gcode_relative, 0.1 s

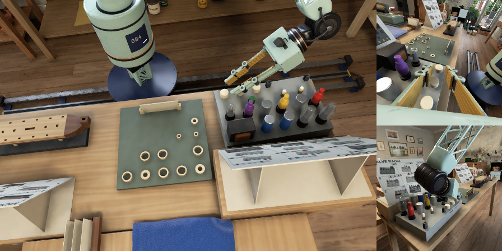R 767 23 109, -35 -77 -54, -91 41 0, 42. Base. Camera 1109 -458 880, -39 27 -88, 68 73 -8

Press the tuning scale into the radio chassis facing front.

G91 G1 X-0.8 Y-2.7 Z10.8 A3.1 B0.6 C-1.0 S16.8
